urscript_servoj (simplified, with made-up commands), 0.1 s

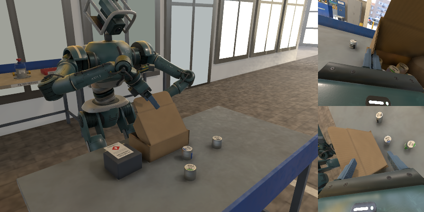R joints 79 40 -65 96 98 -76 -21, 508 -77 259, 11 57 -81, 97 -25 -5, 90. L joints 66 29 -122 119 -35 -103 116, 452 103 114, 100 1 -3, 1 -100 2, 2. Torso joints 399. Base. Camera 1256 -673 596, -71 61 -35, 65 76 0
right: servoj([1.3810, 0.6897, -1.1380, 1.6669, 1.7170, -1.3305, -0.3660])
right: rq_move(47)
left: servoj([1.1532, 0.5131, -2.1217, 2.0786, -0.6067, -1.8041, 2.0192])
left: rq_move(250)
set_torso([0.399])
set_base([0.000, 0.000, 0.0000])

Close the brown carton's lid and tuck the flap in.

right: servoj([1.4403, 0.5589, -1.1703, 1.5150, 1.7981, -1.4703, -0.4573])
left: servoj([1.1526, 0.5156, -2.1181, 2.0803, -0.5992, -1.8016, 2.0229])
left: rq_move(247)
set_base([0.000, 0.000, -0.0001])
